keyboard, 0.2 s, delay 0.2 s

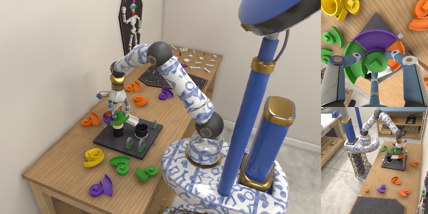R -188 842 1061, -6 99 -13, 15 13 98, 52, tips 0 -33 145, 29 17 146, -30 18 146. Base. Camera 999, 3 59 80, 100 -5 0

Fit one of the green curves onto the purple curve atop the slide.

> r1 z6 thumb 0 -5 1 index 4 2 0 middle -4 1 0
